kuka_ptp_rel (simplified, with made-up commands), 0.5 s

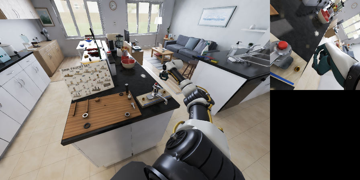R joints 22 70 65 60 -63 -14, 414 -749 162, -5 -20 -98, 97 -23 0, 0, tips 17 41 104, 21 50 106, 7 44 67, -10 42 59, -21 40 54. Torso joints 419. Base. Head -42 38. Camera 57 -65 624, 58 -52 -63, -67 -74 0

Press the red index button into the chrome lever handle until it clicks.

PTP_REL {A1 -2.28, A2 0.56, A3 4.60, A4 -4.20, A5 -0.03, A6 10.35}
SET_thumb({thumb_x -1.8, thumb_y -17.9, thumb_z 7.2})
SET_index({index_x -2.6, index_y 17.9, index_z 8.2})
SET_middle({middle_x -1.0, middle_y 0.3, middle_z 0.8})
SET_ring({ring_x 0.1, ring_y -0.3, ring_z 0.1})
SET_little({little_x -0.4, little_y 0.6, little_z 0.4})
